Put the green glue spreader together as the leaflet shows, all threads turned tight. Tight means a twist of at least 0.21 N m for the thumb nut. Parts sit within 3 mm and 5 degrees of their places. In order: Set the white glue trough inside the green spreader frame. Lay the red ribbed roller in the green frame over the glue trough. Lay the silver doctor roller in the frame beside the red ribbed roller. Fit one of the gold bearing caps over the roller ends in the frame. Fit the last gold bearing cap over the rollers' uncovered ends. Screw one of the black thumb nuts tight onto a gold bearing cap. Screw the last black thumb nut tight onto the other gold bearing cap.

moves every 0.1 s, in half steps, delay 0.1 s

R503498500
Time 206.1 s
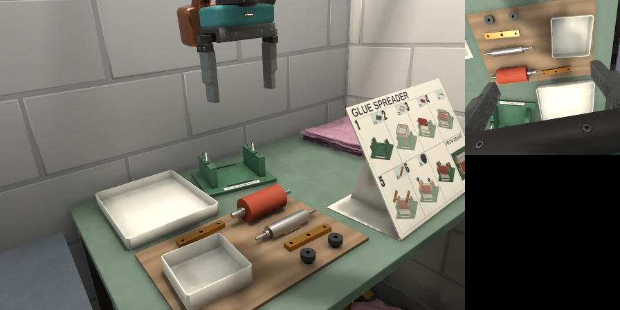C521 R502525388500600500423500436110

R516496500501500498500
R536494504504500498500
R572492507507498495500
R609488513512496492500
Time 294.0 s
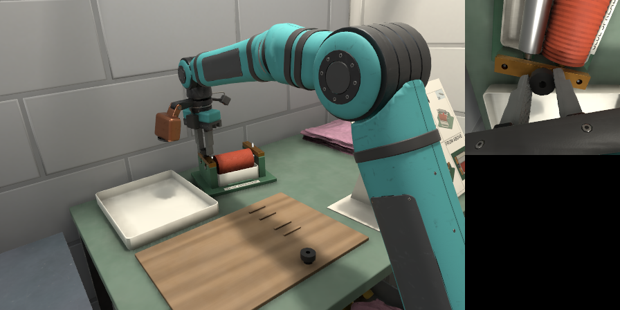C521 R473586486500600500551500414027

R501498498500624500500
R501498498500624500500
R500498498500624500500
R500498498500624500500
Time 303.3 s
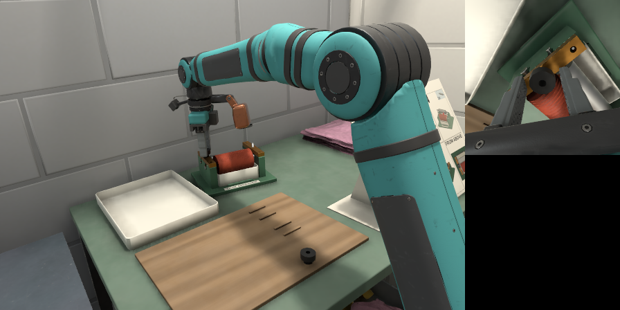C521 R473585486500600500514500599041

R511452478500486500505
R530444443500460500500
R553456405500430500500
R569482379500410500500
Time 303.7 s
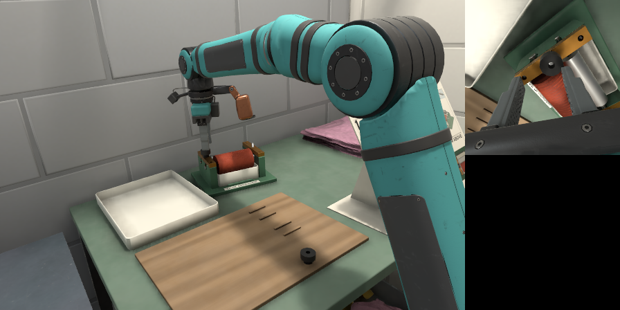C521 R477578478500600500493500600046

R574506365500398500500
R577518360500394500500
R578520357500394500500
R579520359500394500500
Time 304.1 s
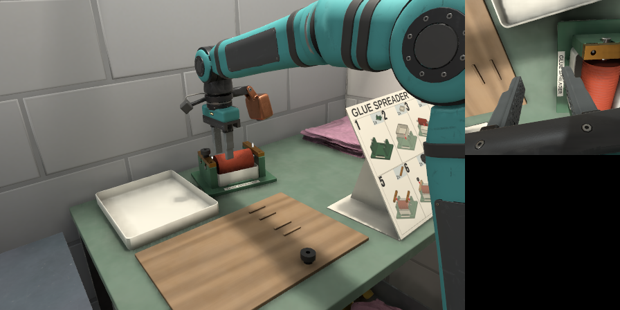C521 R491580453500600500434500575046

R578520358500394500500
R578518361500392500500
R580518360500392500500
R580520360500394500500
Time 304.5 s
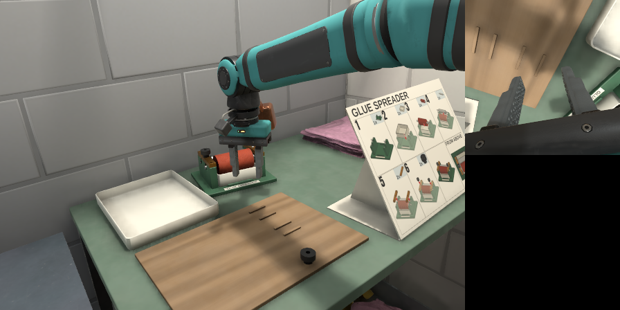C521 R507584425500600500400500508046

R578520359500394500500
R578520358500394500500
R579520361500394500500
R578524364500398500500
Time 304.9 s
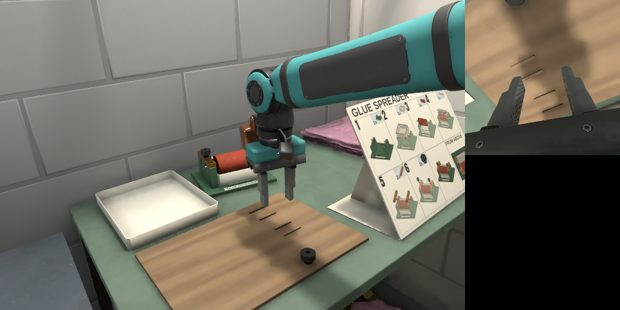C521 R520588403500600500413500451046

R561530390500418500500
R539538431498448499500
R516532471499476499500
R504520492
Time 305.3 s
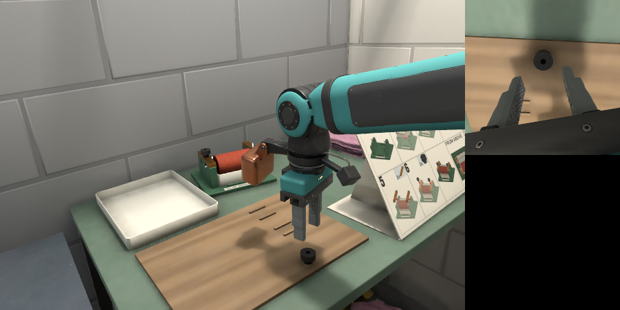C521 R528594388500600500438500422046

hold
R502498499
hold
hold
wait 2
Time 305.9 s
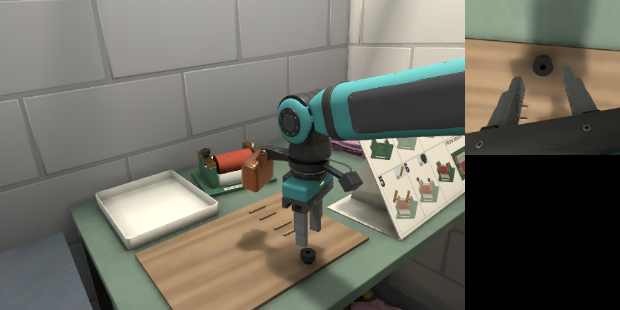C521 R528595388500600500438500421046

R502500499
hold
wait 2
R500514500
R500530500
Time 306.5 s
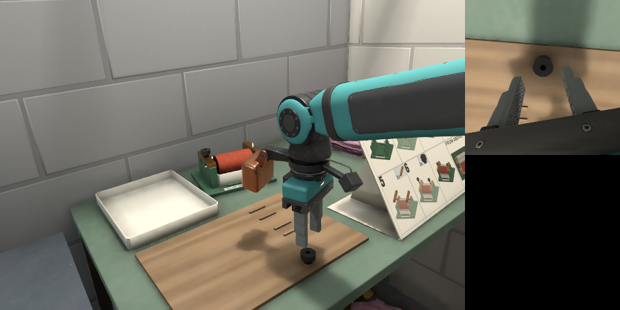C521 R528596388500600500438500421046

R500548500
R502552499
R502546499
R500532497
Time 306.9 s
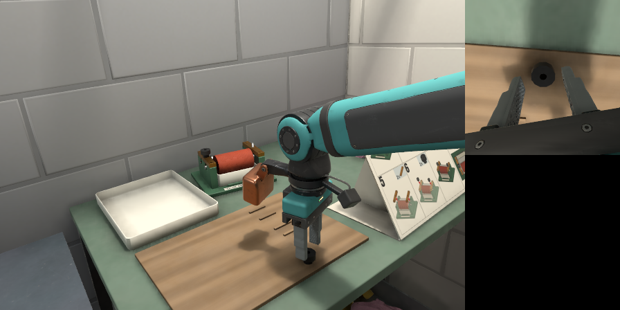C521 R528606388500600500438500421046

R500516497
hold
hold
R502498499501500502460
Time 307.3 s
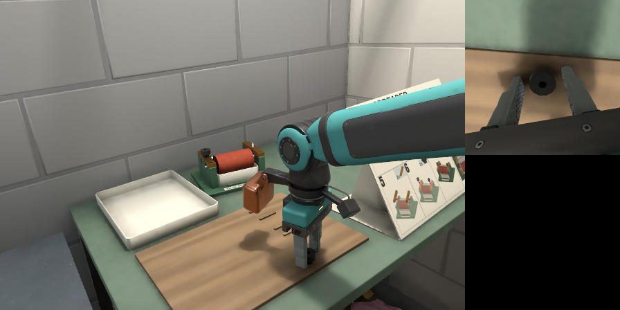C521 R528607388500600500438500421046

R502498499501500502460
R502498499500500500460
R502498499500500500490
R500498500500500500490
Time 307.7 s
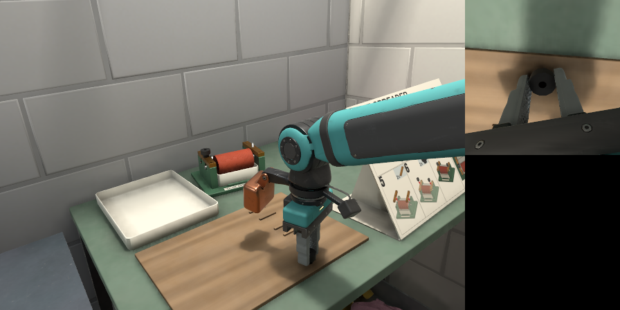C521 R528607388500600500438500421029

R502498499500500500490
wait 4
R500480500
R499460508500494500500
R493444546500470500500
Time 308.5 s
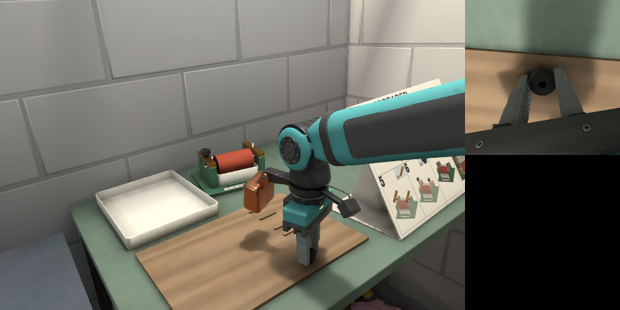C521 R528604388500600500439500421029

R485442589500444500500
R478448630500422500500
R474456649500412500500
R474462654500408500500
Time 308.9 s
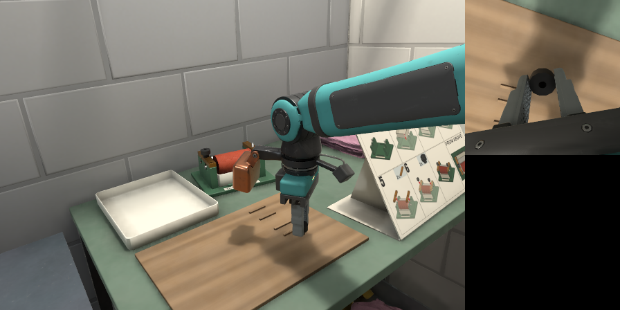C521 R524595408500600500477500403029

R475464656500406500500
R475464655502404500500
R476462653502404500500
R474462652502406500500
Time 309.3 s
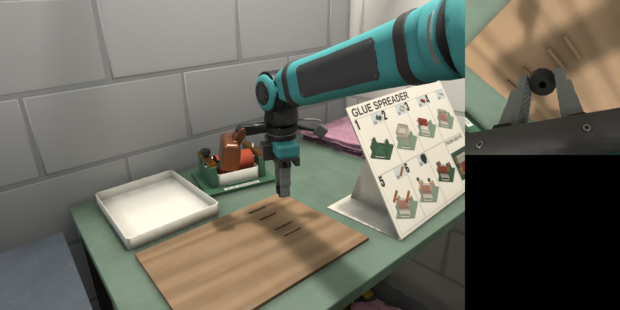C521 R520589433500600499529500404029

R475462653502406501500
R474464654500406500500
R476464654501406498500
R474464653501406499500
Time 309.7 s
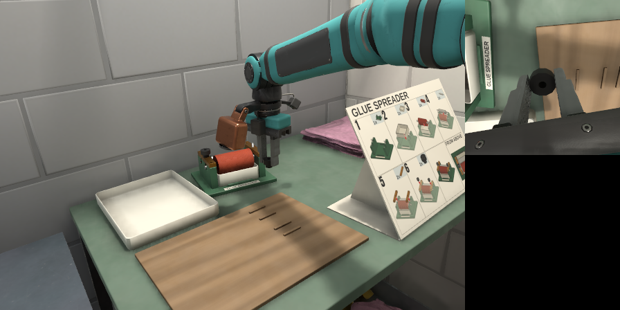C521 R515583461499600499578500437029

R474462652503406501500
R474466651503406501500
R476472642502412499500
R482496602502436500500
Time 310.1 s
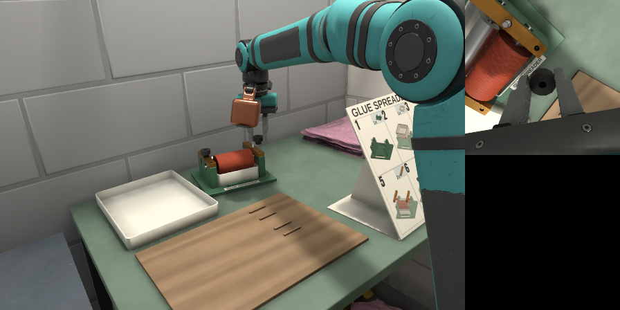C521 R510576493500600499600500498029

R489516556502464500500
R495518516502486500500
hold
hold
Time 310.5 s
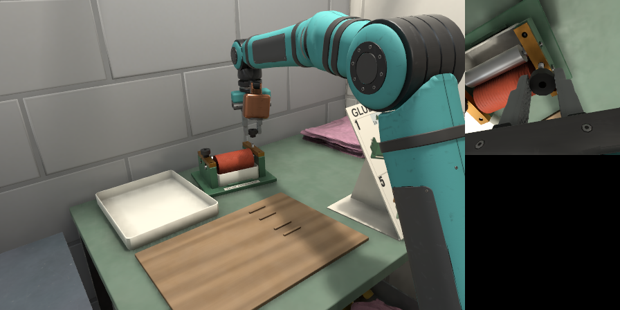C521 R509579500500600500599500514029

R500498498
hold
R500500498
R498506498
R498516498
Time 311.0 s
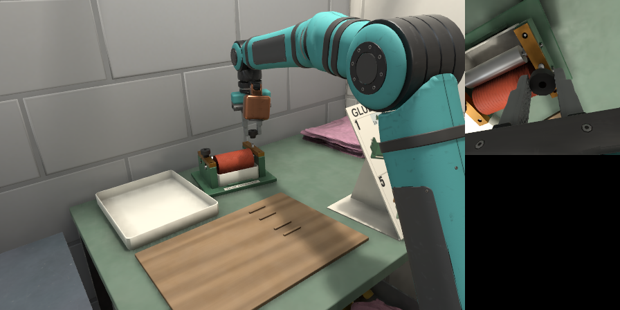C521 R509579500500600500599500514029

R498524498
R499526496
R499522496
R500516498500506500500
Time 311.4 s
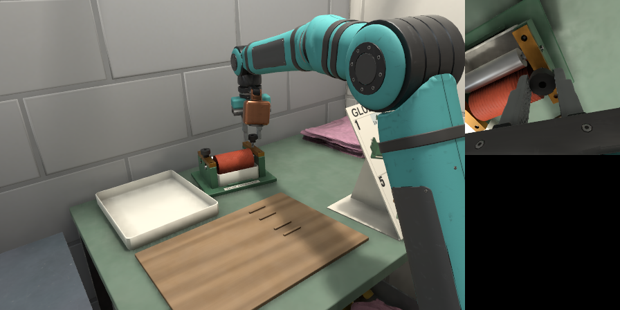C521 R508584500500600500599500514029

R500508498500546500500
R502500498500590500500
R500500498500622500500
R500500498500632500500
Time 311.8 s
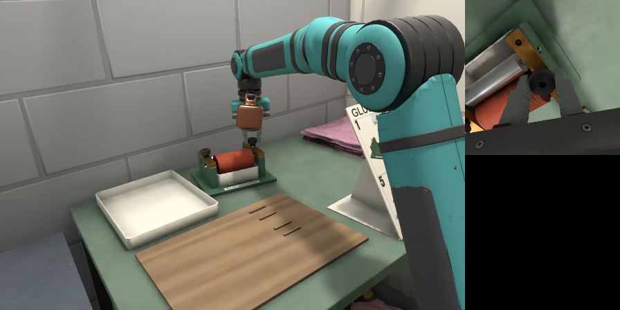C521 R508585500500600500598500480029

R501500497500634500500
R502500499500632500500
R501500499500632500500
R501500498500634500500
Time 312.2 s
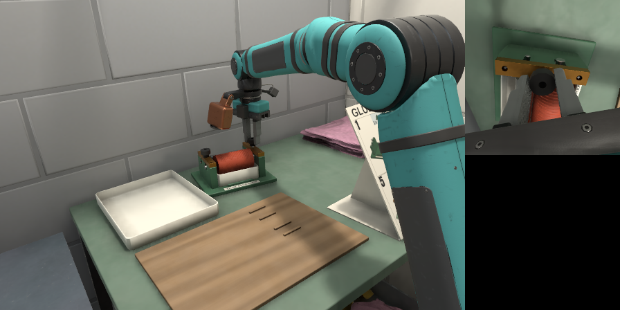C521 R508585500500600500542500409029

R500500500500634500500
R500500500500634500500
R500500500500634500500
R500500500500634500500
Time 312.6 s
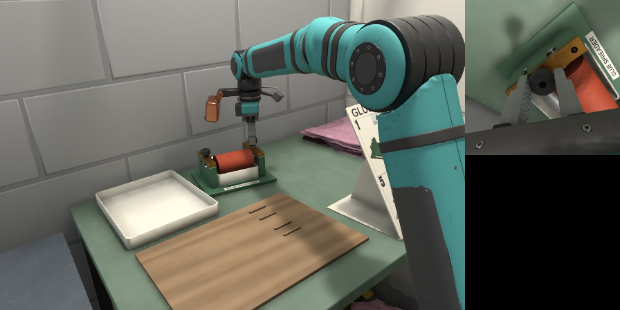C521 R508585500500600500471500404029

R500500500500634500500
R500500500500634500500
R500500500500634500500
R502500501500634500500
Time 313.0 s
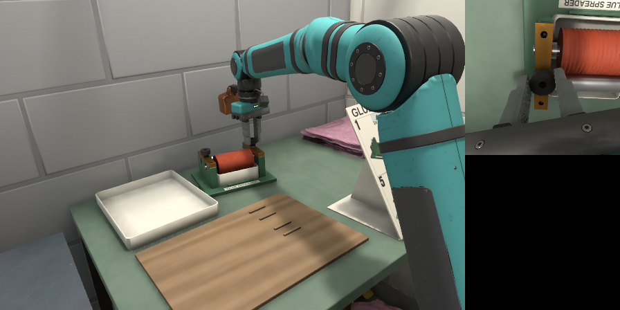C521 R508585500500600500405500468029

R502500501500634500500
R502500500500634500500
R502500500500634500500
R502500499500634500500
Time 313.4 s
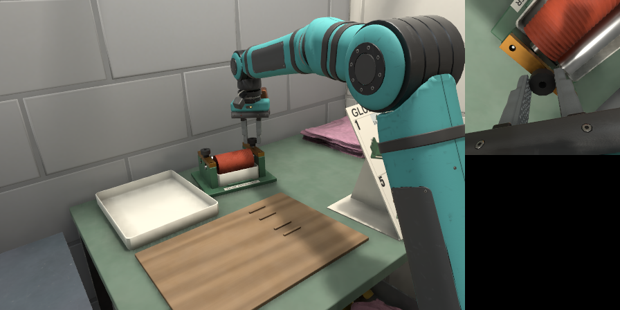C521 R508585500500600500408500539029

R503500501500632500500
R503500500500632500500
R503500500500634500500
R503500499500634500500
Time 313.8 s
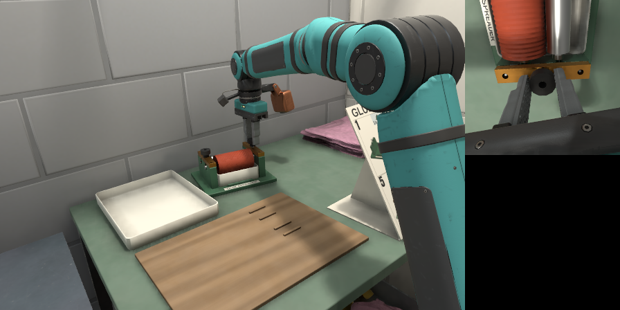C521 R508586500500600500467500594029

R502500500500634500500
R502500500500634500500
R502500500500634500500
R502500499500626500500
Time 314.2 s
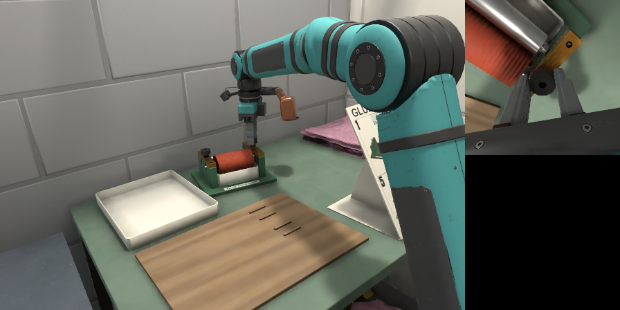C521 R508586500500600500557500582029

R502500499500588500500
hold
hold
hold
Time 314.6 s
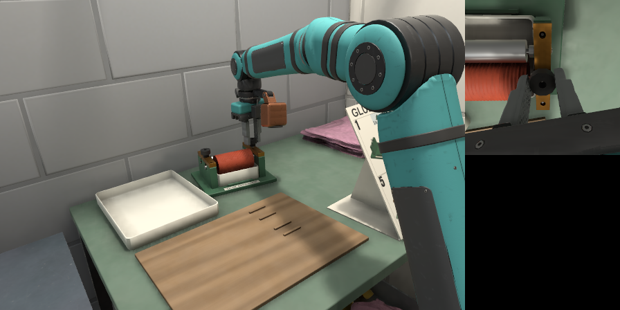C521 R508586500500600500584500555029

hold
R503500499500500500511
hold
hold
hold
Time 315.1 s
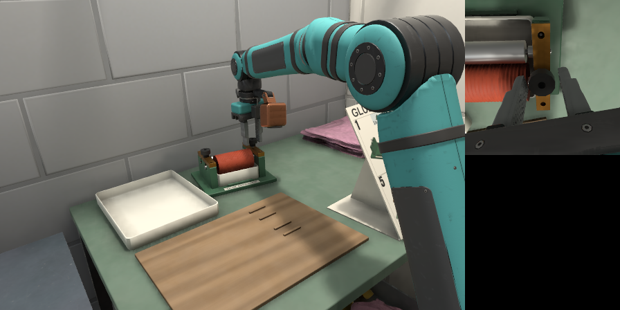C521 R509586500500600500584500554040

R499496497500476500500
R499496497500434500500
R500496497500394500500
R500496497500376500500
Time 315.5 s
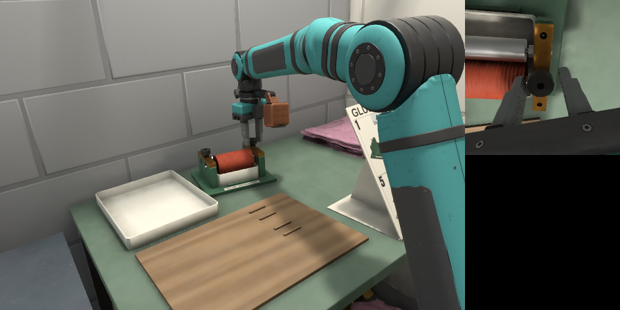C521 R509586500500600500568500573040

R499496496500370500500
R498496496502370499500
R499496496502370500500
R500496498502370500500
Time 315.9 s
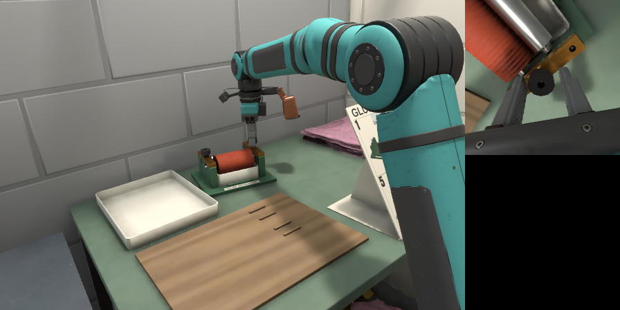C521 R508586500500600500484500599040

R500496498500370500500
R501496498500370500500
R499496497502370501500
R500496497501370501500
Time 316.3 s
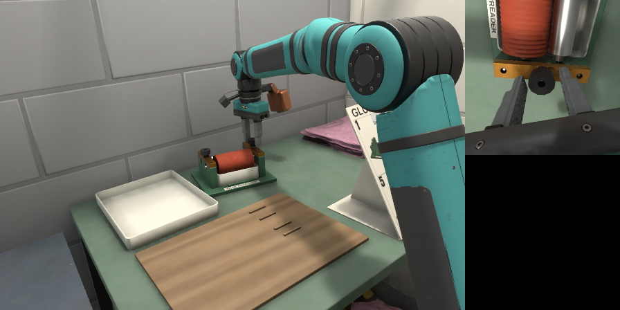C521 R508586500500600499423501563040

R501496497501372502500
R501496497500372500500
R500498498500370500500
R500496496500370500500
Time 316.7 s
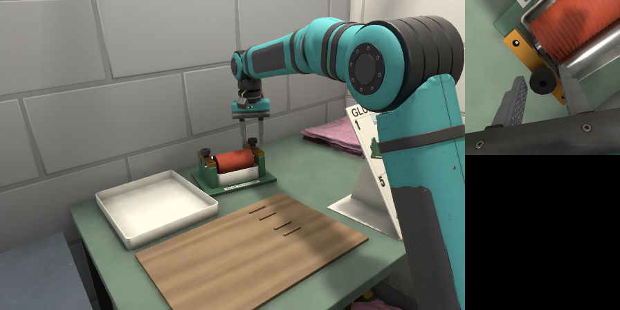C521 R509586500500600500401500487040

R499496496501370502500
R500496496501370503500
R501496498502370501500
R500498500500370500500
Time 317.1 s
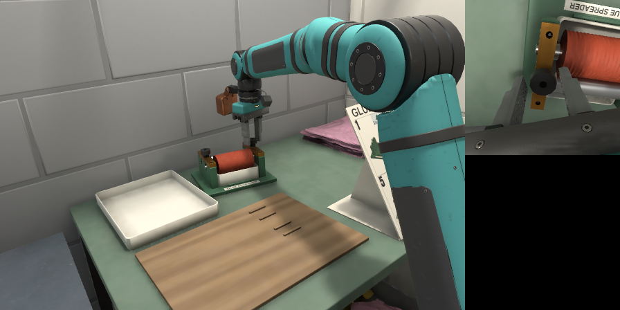C521 R508586500500600500451500413040

R499496498500372500500
R499496498500372500500
R500496496500370500500
R500496498500370500500
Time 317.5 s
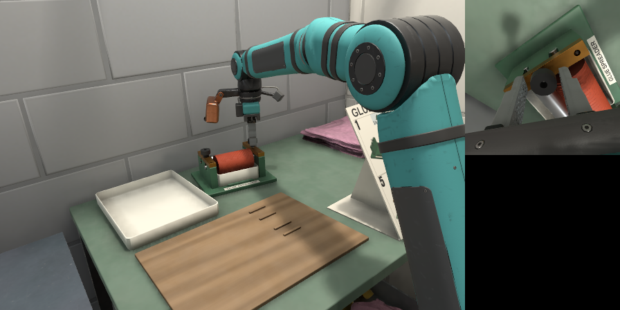C521 R508585500500600500530500405040

R501496498500370500500
R501496498500370500500
R500498497500370500500
R500498497500370500500
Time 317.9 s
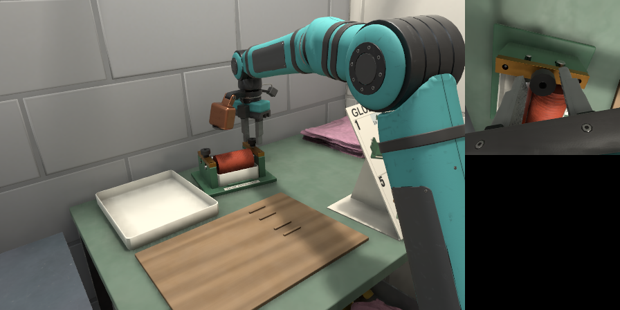C521 R509585500499600500585500448040

R499496498500396500500
R500496498500440498500
R500496496500478498500
hold
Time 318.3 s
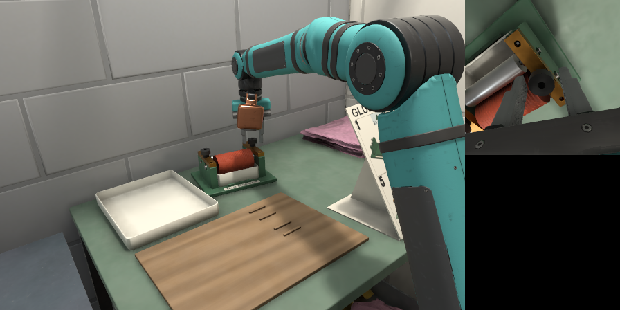C521 R508585500500600500600500503040

R500496496500500500480
hold
hold
hold
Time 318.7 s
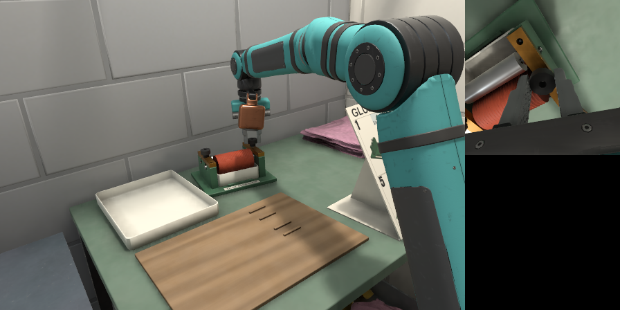C521 R508585500500600500600500503028

R502498498500524500500
R502498498500568500500
R502498498500608500500
R502498498500626500500
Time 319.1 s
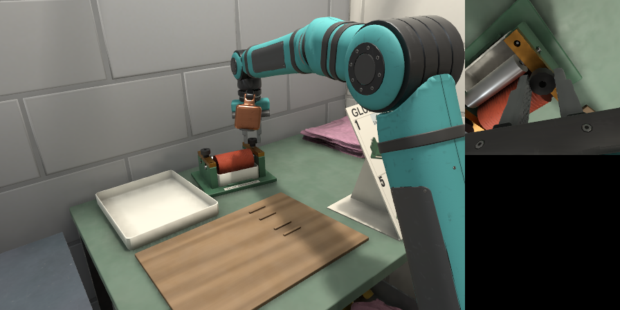C521 R508585500500600500598500479028

R501498497500630500500
R502498499500632500500
R502498499500632500500
R501498498500632500500
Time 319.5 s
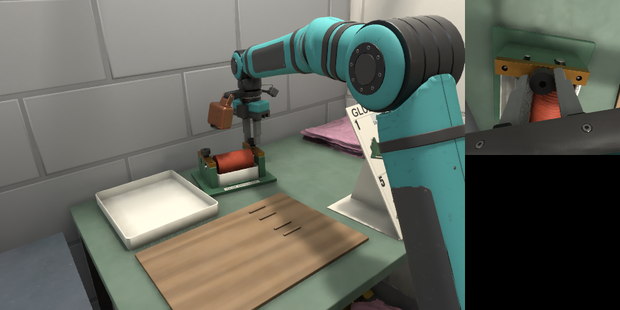C521 R508585500500600500543500410028

R501498498500632500500
R500498498500632500500
R502498500500630500500
R502498500500630500500
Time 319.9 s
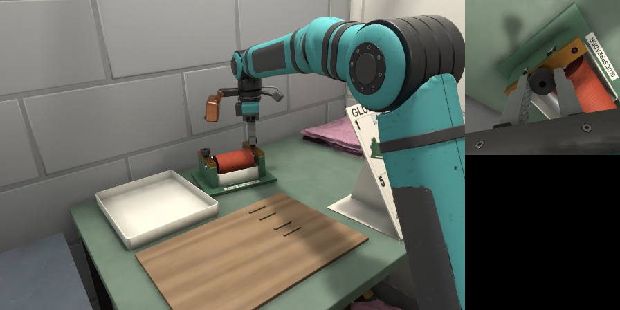C521 R508585500500600500473500404028

R502498499500632500500
R502498499500632500500
R501498499500632500500
R501498498500632500500
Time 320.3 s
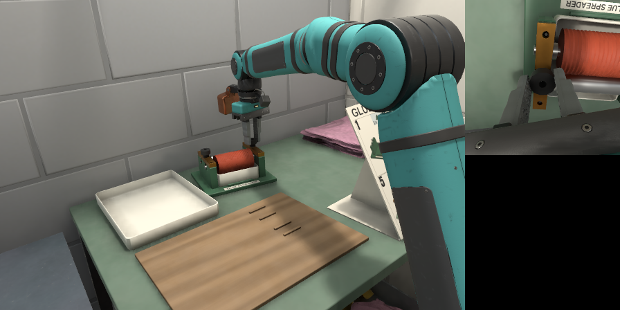C521 R508585500500600500411500454028

R502498501500632500500
R502498500500632500500
R502498500500630500500
R502498500500630500500
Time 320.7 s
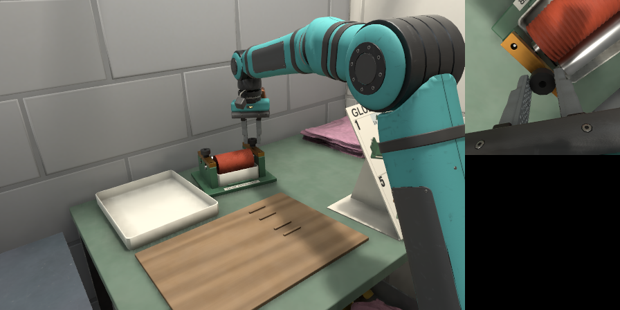C521 R508585500499600500406500534028

R502498499499632498500
R503498500499632498500
R503498500498632499500
R503498499498632499500
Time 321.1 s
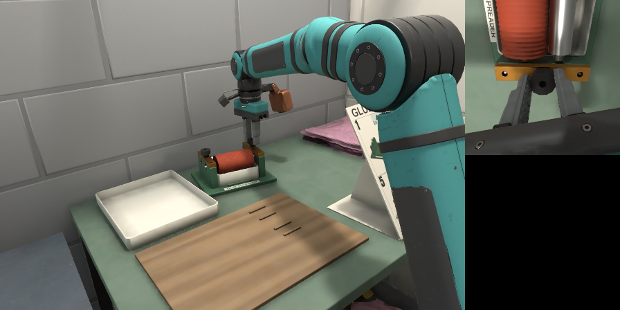C521 R508585500499600500460500592028

R503498499498632499500
R502498498498632500500
R502498500498630500500
R502498499498630501500
